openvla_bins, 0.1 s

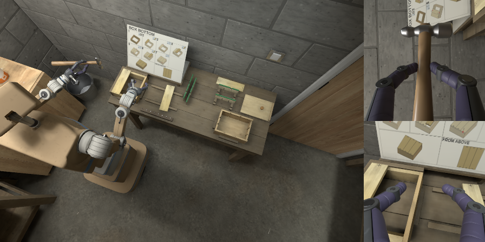R -276 -252 1369, 17 -58 80, 98 19 -7, 59, tips 0 -38 146, 0 38 147. L -624 -374 1339, 71 -67 22, 1 32 95, 15, tips 0 16 145, 0 -16 146. Base. Camera 1385, -1 -31 -95

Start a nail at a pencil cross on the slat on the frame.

128 130 134 128 128 128 119 128 128 128 128 128 128 128 130 134 128 128 128 1 128 128 128 128 128 128 128 128 128
